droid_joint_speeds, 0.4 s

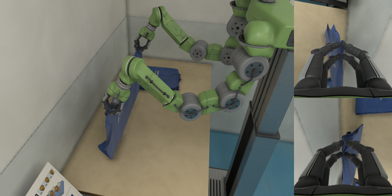R joints 14 4 69 58 141 127 -56, 631 -301 410, 48 0 -88, -88 0 -48, 0, tips 18 -4 147, 18 12 146, -18 9 146, -18 -8 147. L joints 13 15 45 77 132 141 -64, 632 298 410, 48 0 -88, 88 0 48, 0, tips 18 1 147, 18 -15 147, -18 -11 147, -18 5 147. Torso joints 840. Base. Camera 307 1113 1130, 15 -78 -61, -98 -19 1

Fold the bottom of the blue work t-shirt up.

[0.02, -0.36, 0.13, 0.10, -0.15, 0.16, -0.15, 1.00, 0.000, 0.000, 0.000, 0.000, 0.000, 0.000, 0.000, 0.000, 0.000, 0.000, 0.000, 0.000, 0.03, -0.36, 0.16, 0.08, -0.19, 0.19, -0.20, 1.00, 0.000, 0.000, 0.000, 0.000, 0.000, 0.000, 0.000, 0.000, 0.000, 0.000, 0.000, 0.000, 0.000, 0.000, 0.000, 0.000]
